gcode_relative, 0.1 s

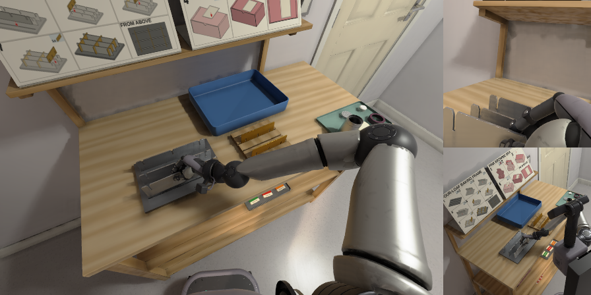R 413 115 76, -14 72 -68, 88 41 25, 0, tips 13 35 103, 18 45 105, 3 42 104, -11 39 101. Base. Head -4 53. Camera 125 -6 587, 60 -4 -80, -7 -100 0

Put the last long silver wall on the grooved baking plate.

G91 G1 X-0.4 Y0.2 Z-0.1 A0.1 B-0.1 C0.0 S0.0
